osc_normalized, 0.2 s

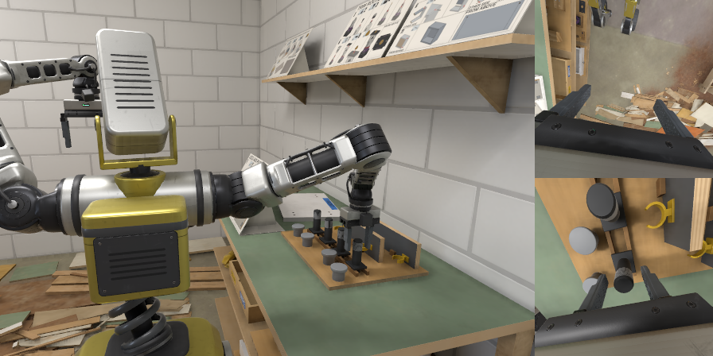R 165 -604 935, 0 1 -100, 2 -100 -1, 58. L 374 153 1246, 0 0 -100, 0 100 0, 110. Base. Camera -718 -64 1371, 94 -26 -22, -27 -96 1

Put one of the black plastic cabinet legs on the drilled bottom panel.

[0.000, 0.002, -0.085, 0.000, 0.000, 0.000, -0.06, 0.000, 0.000, 0.000, 0.000, 0.000, 0.000, -1.00, 0.000, 0.000, 0.000]
